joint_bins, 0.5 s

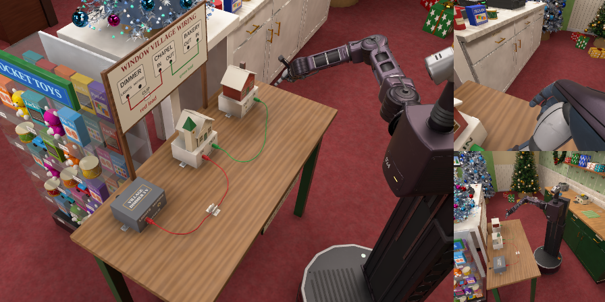R joints 89 101 -112 93 -137 64 -29, 313 -660 155, 52 -22 -83, -57 -81 -14, 45, tips 13 0 105, 12 78 105, 5 37 62, -9 34 55, -18 33 49. Torso joints 711. Base. Camera 650 688 1189, -5 -68 -73, -100 8 0

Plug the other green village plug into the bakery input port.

done
